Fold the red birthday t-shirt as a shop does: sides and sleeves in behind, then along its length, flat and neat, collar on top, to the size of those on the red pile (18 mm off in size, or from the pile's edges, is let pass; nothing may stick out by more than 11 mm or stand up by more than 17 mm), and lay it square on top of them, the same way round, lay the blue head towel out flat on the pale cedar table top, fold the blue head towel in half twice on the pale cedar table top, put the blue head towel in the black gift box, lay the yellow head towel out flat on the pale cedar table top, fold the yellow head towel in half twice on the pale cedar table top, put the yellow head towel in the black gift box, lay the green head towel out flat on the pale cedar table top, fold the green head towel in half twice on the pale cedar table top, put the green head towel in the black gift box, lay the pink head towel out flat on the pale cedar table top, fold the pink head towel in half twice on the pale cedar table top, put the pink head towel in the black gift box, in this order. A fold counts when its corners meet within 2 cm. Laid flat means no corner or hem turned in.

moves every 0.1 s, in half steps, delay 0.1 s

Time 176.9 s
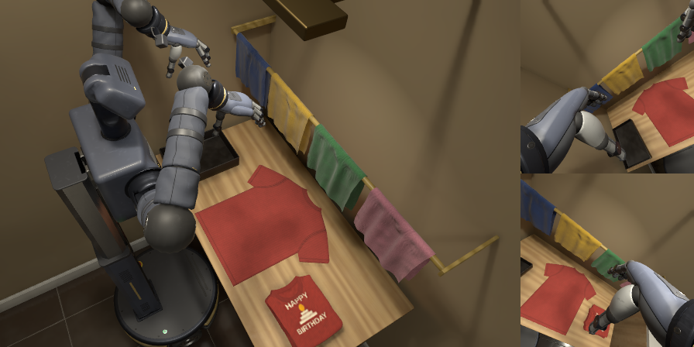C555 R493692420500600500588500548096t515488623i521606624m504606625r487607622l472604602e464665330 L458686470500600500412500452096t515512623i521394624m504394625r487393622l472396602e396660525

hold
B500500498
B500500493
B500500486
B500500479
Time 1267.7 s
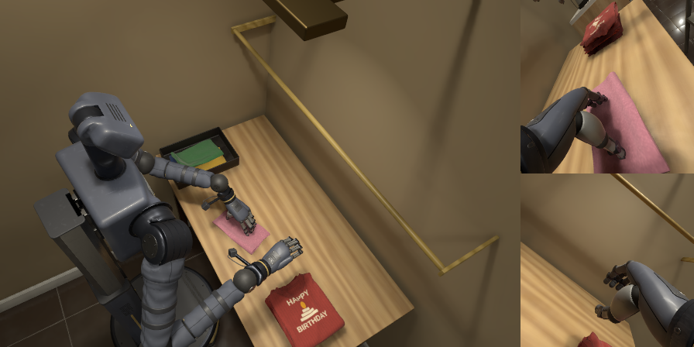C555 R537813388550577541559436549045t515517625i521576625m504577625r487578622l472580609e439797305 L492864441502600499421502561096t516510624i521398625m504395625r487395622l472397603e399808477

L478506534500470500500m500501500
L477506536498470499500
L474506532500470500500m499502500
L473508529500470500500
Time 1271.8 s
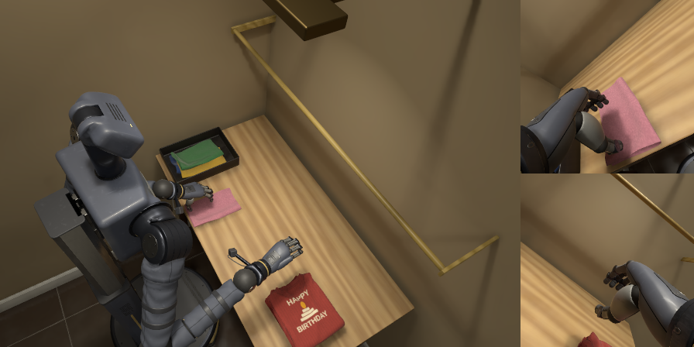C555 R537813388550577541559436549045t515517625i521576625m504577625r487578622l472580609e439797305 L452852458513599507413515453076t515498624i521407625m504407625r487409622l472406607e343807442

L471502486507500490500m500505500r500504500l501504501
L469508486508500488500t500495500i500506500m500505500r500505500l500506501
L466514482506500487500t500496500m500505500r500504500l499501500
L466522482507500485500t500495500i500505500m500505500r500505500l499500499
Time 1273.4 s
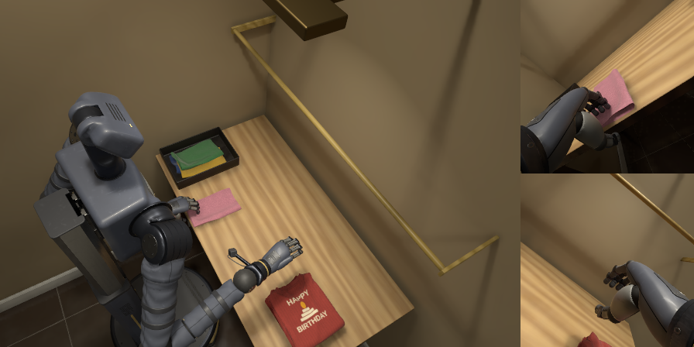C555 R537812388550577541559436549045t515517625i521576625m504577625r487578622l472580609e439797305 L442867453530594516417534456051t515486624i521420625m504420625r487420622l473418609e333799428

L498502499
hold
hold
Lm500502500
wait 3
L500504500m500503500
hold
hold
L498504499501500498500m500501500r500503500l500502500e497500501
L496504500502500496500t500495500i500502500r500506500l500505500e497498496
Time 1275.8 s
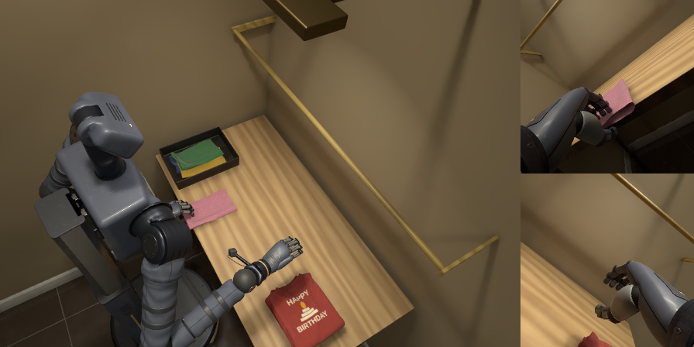C555 R537813388550577541559436549045t515517625i521576625m504577625r487578622l472580609e439797305 L438868451553580528430561463027t515473624i521432626m504430626r487434622l473432609e331799440

L493504497510500483500t500497500m500506499
L495502497509500486500t500495499i500505499m500503499r500504500l500504500
L498502499t501488497i500508498m500504499r500505500l500505500
Lt501483495i499510497m500505498
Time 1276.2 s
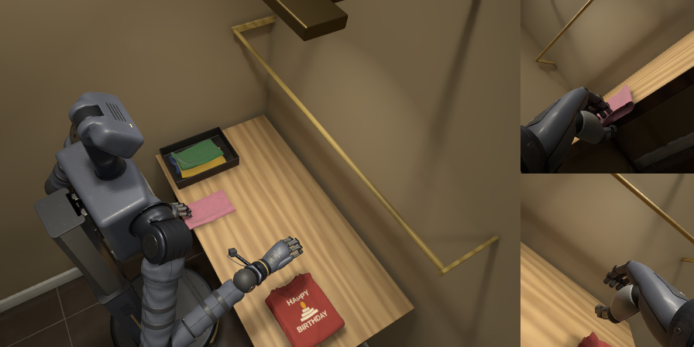C555 R537812388550577541559436549045t515517625i521576625m504577625r487578622l472580609e439797305 L438868450562571533437570467020t515470624i521435626m504435625r487436622l473435609e332801444

Lt501487496
Lt500494498r500503499l500502500
Lt500502501i500504499m500501500
Lt500504501i500503499r500503500
L497500501l500501500
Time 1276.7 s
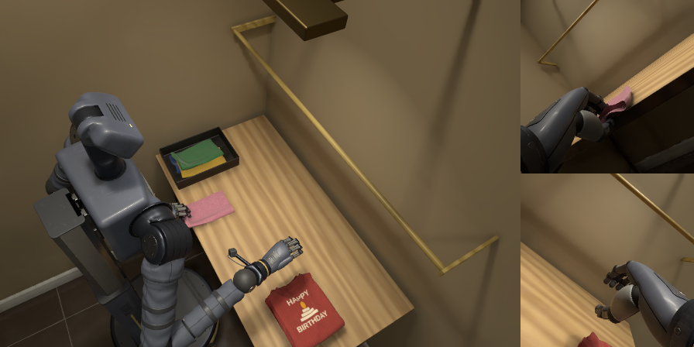C555 R537813388550577541559436549045t515517625i521576625m504577625r487578622l472580609e439797305 L438867450563570534438571467006t516459621i520439625m504437624r487440622l473440609e333801444

L497498501t500501500i500504499
L498498499t500498500m500502500
L498496499t500496500i500504500
L498494499t500496499i500504499r500502499
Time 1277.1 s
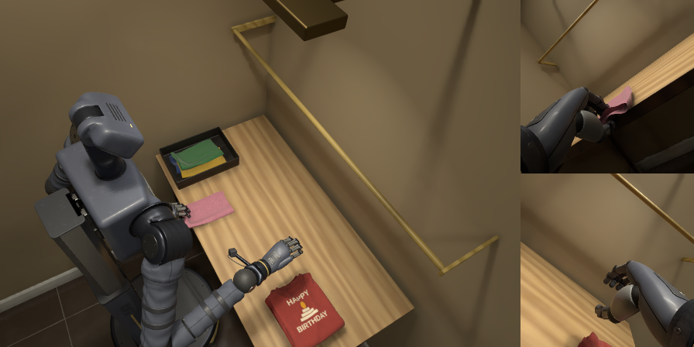C555 R537813388550577541559436549045t515517625i521576625m504577625r487578622l472580609e439797305 L437867450563570533438571467007t516462622i521441624m504438625r487441622l473441609e332800444

L497494501t500494499i500505499m500502500r500502499l500501500
L498494499t500493497i500506498m501503499r500503499l500502500
L498494499t500493497
L498496499t501492497i500507498m500503499l500502500
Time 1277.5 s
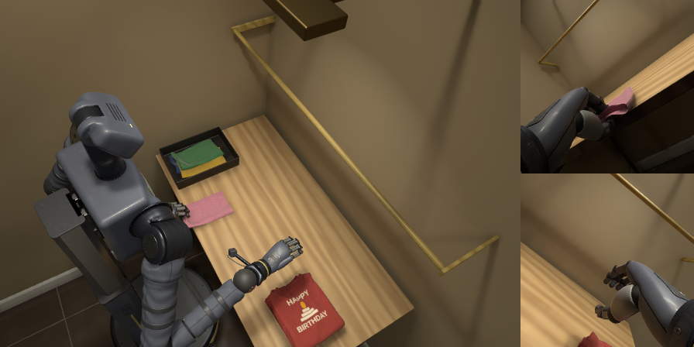C555 R537813388550577541559436549045t515517625i521576625m504577625r487578622l472580609e439797305 L437865450562571533437571467002t516459622i521442625m504440624r487444621l473442609e331800444

Lt501491497m500503499
hold
Li499507498m500503499r500501500
Li499508497
hold
Lt500490496m500503499r500501500l500501500
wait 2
L504494502499500502500
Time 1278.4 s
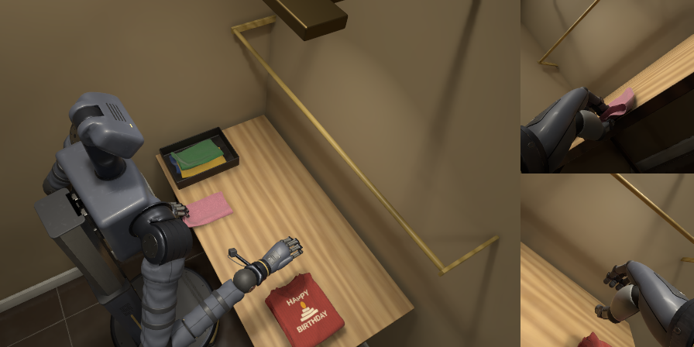C555 R537813388550577541559436549045t515517625i521576625m504577625r487578622l472580609e439797305 L437865450562571533437571467001t516458622i521442625m504442624r487445621l472444609e331799444

L507488503497500505500
L513478506493500510500
L515470509491500514500
L520462509492500516500e485482451
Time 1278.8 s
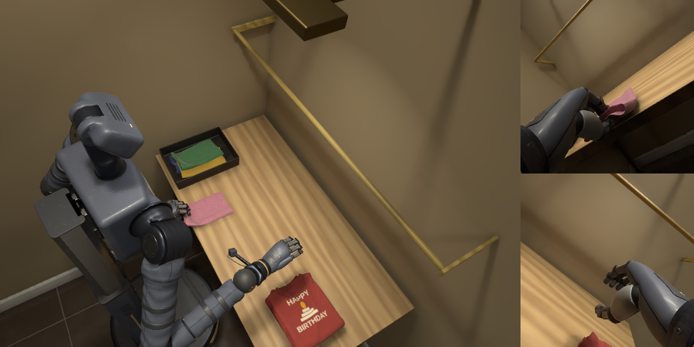C555 R537813388550577541559436549045t515517625i521576625m504577625r487578622l472580609e439797305 L439861451557576530433565464001t516458622i521442625m504442624r487446621l472444609e329797441

L524460511492500518500e493482424
L523462513490500517500e503486418
L519466511491500515500e512488417
L519464511495500511500e519492431
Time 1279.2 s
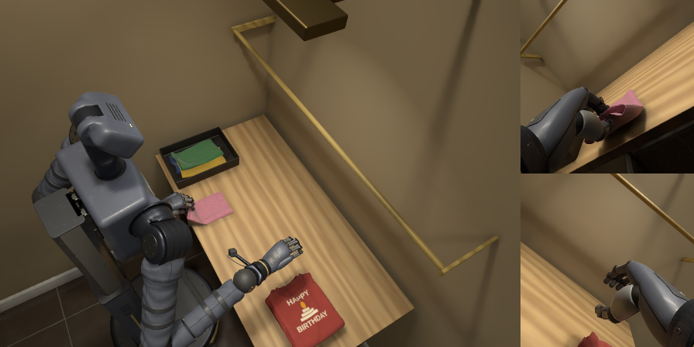C555 R537813388550577541559436549045t515517625i521576625m504577625r487578622l472580609e439797305 L443855453548584525426554460001t516458622i521443625m504442624r487446621l472444609e328795429

L525458514497500507500e510504489
L526456514497500507500e501520554
L526460514497502507500e501526578
L525462514497502507500
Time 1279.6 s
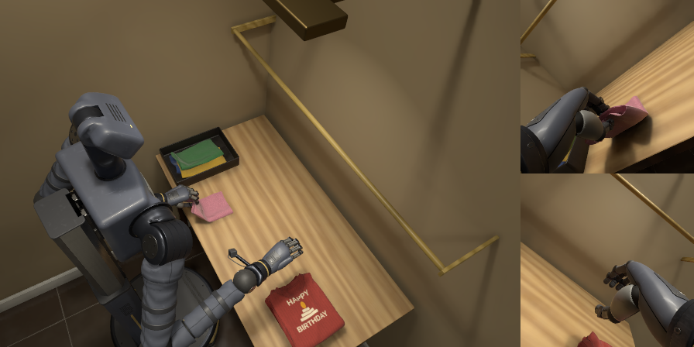C555 R537813388550577541559436549045t515517625i521576625m504577625r487578622l472580609e439797305 L448845456543588522422548459001t516458622i521443625m504442624r487446621l472444609e330797430

L526460514497500507500
L527458513496500509500
L527460513496500509500
L528460515497500507500
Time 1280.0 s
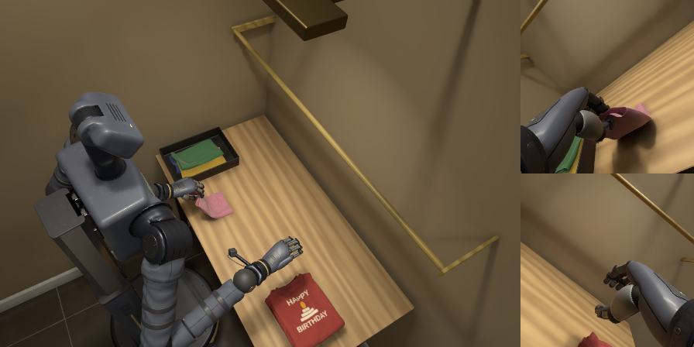C555 R537813388550577541559436549045t515517625i521576625m504577625r487578622l472580609e439797305 L453837458538590520420543458001t516458622i521443625m504442624r487446621l472444609e334801439

L528460515495500506500
L528460515495500506500
L529460514497500505500
L531460514497500505500
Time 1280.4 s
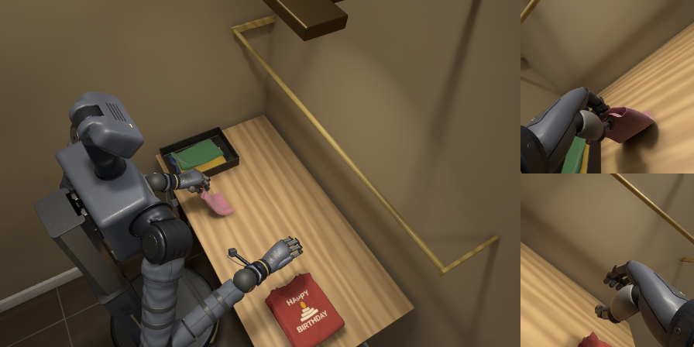C555 R537812388550577541559436549045t515517625i521576625m504577625r487578622l472580609e439797305 L460828462533593517418537457001t516458622i521443625m504442624r487446621l472444609e345808448

L531462514
L532460517499500502500
L531460519499500502500e555516528
L531462519e557514529
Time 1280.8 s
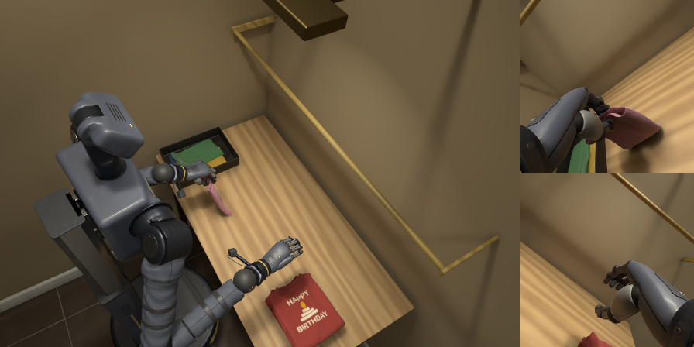C555 R537812388550577541559436549045t515517625i521576625m504577625r487578622l472580609e439797305 L466820465531594516417535456001t516458622i521443625m504442624r487446621l472444609e356812452

L531462519499500502500e561512522
L533462520498500504500
L531462519
L531466519499500502500e558502536
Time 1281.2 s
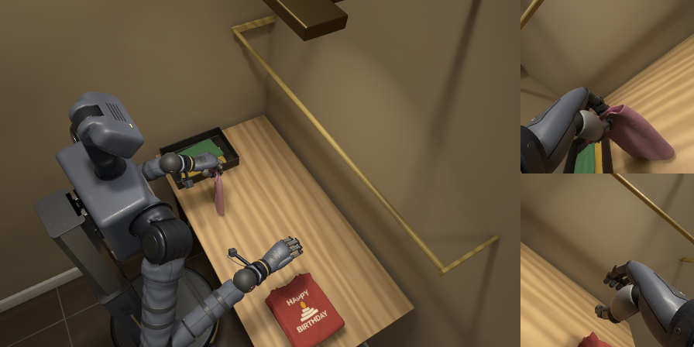C555 R537813388550577541559436549045t515517625i521576625m504577625r487578622l472580609e439797305 L473812469529594515416533456001t516458622i521443625m504442624r487446621l472444609e369815457

L530468521499500502500
L527470522
L526470521
L524472520500502500500e538492537
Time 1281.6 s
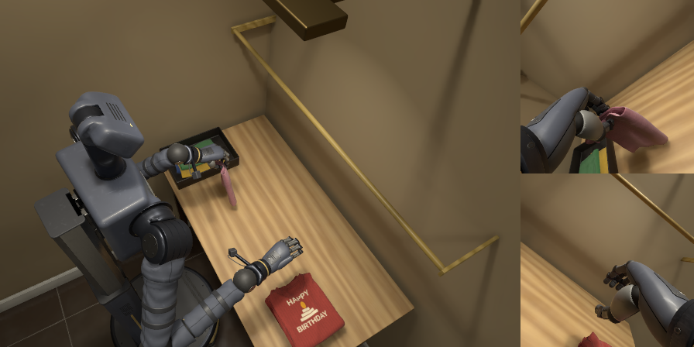C555 R537813388550577541559436549045t515517625i521576625m504577625r487578622l472580609e439797305 L479805474528595515416532456001t516458622i521443625m504442624r487446621l472444609e380814463

L520474527501504498500e525488545
L514476535502504496500e515490538
L509478542e508490530
L508478545502502496500e504490533
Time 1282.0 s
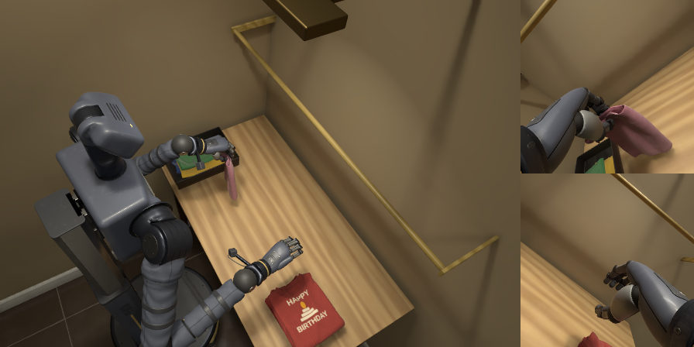C555 R537813388550577541559436549045t515517625i521576625m504577625r487578622l472580609e439797305 L483800481530594515415533458001t516458622i521443625m504442624r487446621l472444609e384812471

L506480549503504495500
L503482550503504495500
L500484547
L499488539502502496500
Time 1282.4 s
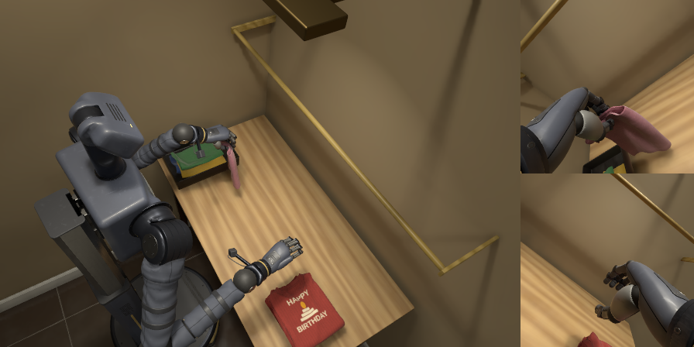C555 R537813388550577541559436549045t515517625i521576625m504577625r487578622l472580609e439797305 L484796490533593515416536460001t516458622i521443625m504442624r487446621l472444609e384810477

L498492528
L498494519
L500496509
hold
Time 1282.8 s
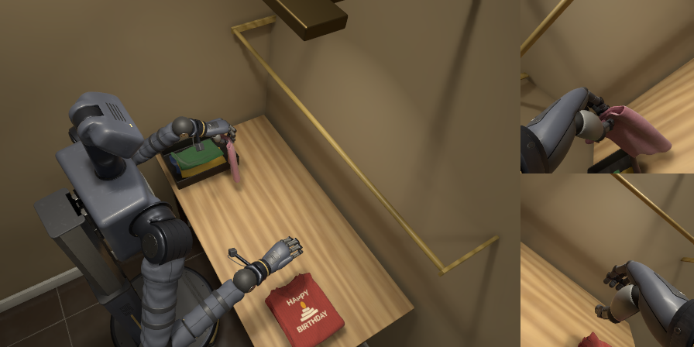C555 R537813388550577541559436549045t515517625i521576625m504577625r487578622l472580609e439797305 L484795496534593515416537461001t516458622i521443625m504442624r487446621l472444609e383808481

hold
hold
hold
hold
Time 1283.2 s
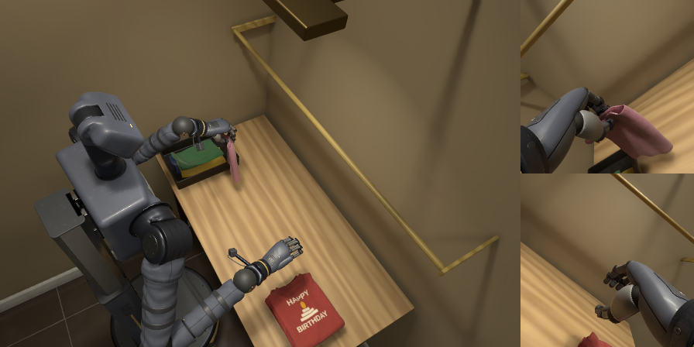C555 R537813388550577541559436549045t515517625i521576625m504577625r487578622l472580609e439797305 L484795496534593515416538461001t516458622i521443625m504442624r487446621l472444609e383808481

hold
hold
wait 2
L499500506
L499498513
